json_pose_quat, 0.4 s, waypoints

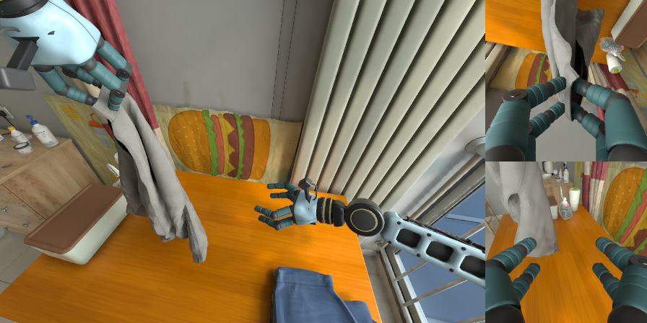R 456 -13 340, 31 89 -35, 94 -33 0, 69, tips 19 -43 131, 19 43 131, -19 43 131, -19 -43 131. L 403 268 640, 48 9 -87, -17 99 0, 0, tips 18 10 129, 19 -6 128, -19 -8 129, -19 8 129. Base. Head 8 40. Camera 138 12 748, 76 11 -64, 14 -99 0
{"right": {"position": [0.456, -0.013, 0.340], "rotation": [0.333, -0.669, -0.475, -0.465], "gripper": 0.069, "thumb": [0.019, -0.043, 0.131], "index": [0.019, 0.043, 0.131], "middle": [-0.019, 0.043, 0.131], "ring": [-0.019, -0.043, 0.131]}, "left": {"position": [0.403, 0.268, 0.640], "rotation": [0.251, -0.080, 0.964, 0.023], "gripper": 0.000, "thumb": [0.018, 0.010, 0.129], "index": [0.019, -0.006, 0.128], "middle": [-0.019, -0.008, 0.129], "ring": [-0.019, 0.008, 0.129]}, "base": [0.000, 0.000, 0.000], "head": [0.139, 0.697]}

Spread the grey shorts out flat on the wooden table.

{"right": {"position": [0.455, -0.013, 0.340], "gripper": 0.070}, "left": {"position": [0.404, 0.260, 0.646], "rotation": [0.255, -0.165, 0.952, 0.046], "thumb": [0.019, -0.008, 0.120], "index": [0.019, 0.018, 0.113], "middle": [-0.019, 0.018, 0.112], "ring": [-0.019, -0.019, 0.112]}, "head": [0.137, 0.697]}
